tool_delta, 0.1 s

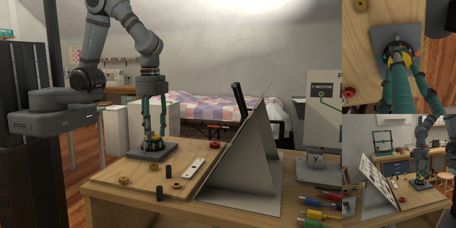R -69 247 868, 0 100 0, -97 0 -24, 52. Base. Camera 330, 0 20 98, 100 2 0

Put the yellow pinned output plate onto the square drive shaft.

R500500503500500501495 B500500500
